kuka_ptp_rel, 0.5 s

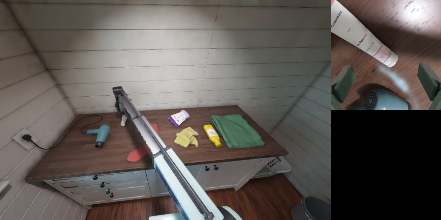R joints -29 96 239 267 6 -105 -108, 848 463 89, -19 0 -98, -67 -74 13, 96. Torso joints 640. Base. Head -6 37. Camera 41 161 734, 79 -8 -60, -10 -99 0

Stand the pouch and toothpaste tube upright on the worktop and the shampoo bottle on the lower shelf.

PTP_REL {A1 0.10, A2 -0.70, A3 8.8, A4 8.4, A5 0.54, A6 -1.17, A7 -20.23}
